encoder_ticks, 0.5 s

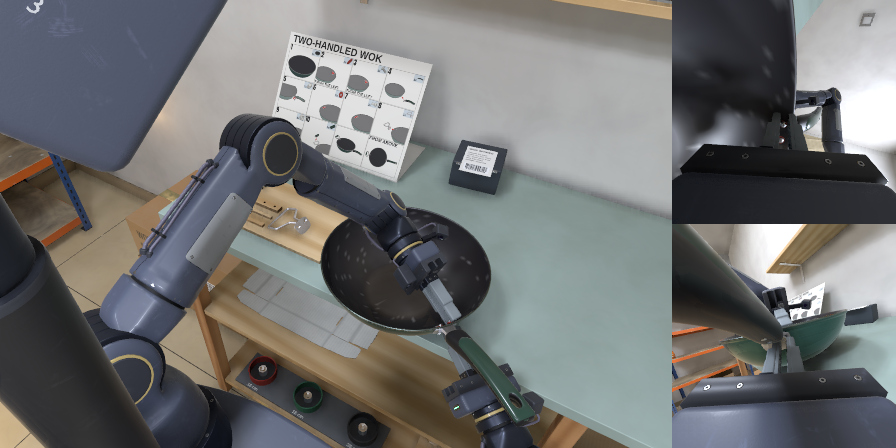R joints 74 81 43 115 61 47 7, 440 -138 66, 59 76 28, 81 -57 -15, 7. L joints -14 67 -4 74 53 75 137, 464 -119 84, -44 -83 -35, -19 -30 94, 10. Torso joints 526. Base. Camera -65 -205 746, 64 38 -67, 52 -86 0
2894,2968,2535,3361,2740,2585,2132,7,1888,2806,2005,2886,2654,2903,3606,10,526,0,0,2048

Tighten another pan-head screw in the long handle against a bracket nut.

2894,2969,2536,3361,2741,2586,2132,5,1891,2807,2007,2886,2654,2905,3601,6,526,0,0,2048
